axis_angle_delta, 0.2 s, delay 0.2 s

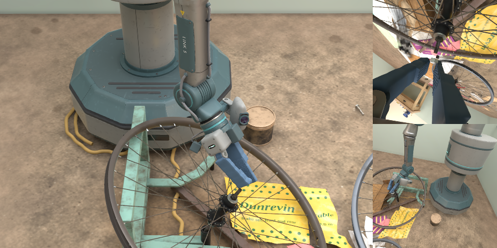R 585 280 272, 46 52 -72, -87 40 -27, 14. Camera 1488 171 1285, -73 -3 -68, -2 100 -2

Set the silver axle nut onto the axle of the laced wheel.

position: 0.2 -0.1 -0.6; gripper: 0.9
